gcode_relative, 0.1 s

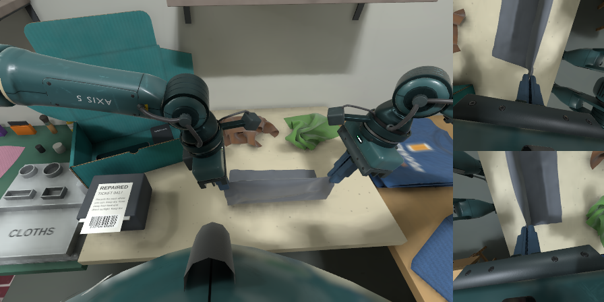R 368 -250 117, 0 24 -97, 100 0 0, 2. L 366 -11 114, 0 -23 -97, -100 -1 0, 2. Base. Head -3 48. Camera 108 -4 498, 67 -4 -74, -5 -100 0

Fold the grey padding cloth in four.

T1 G91 G1 X2.4 Y-0.6 Z-2.6 A0.0 B0.0 C-0.2 S1.9
T2 G91 G1 X2.9 Y-0.7 Z-2.1 A0.0 B0.0 C-0.3 S5.1
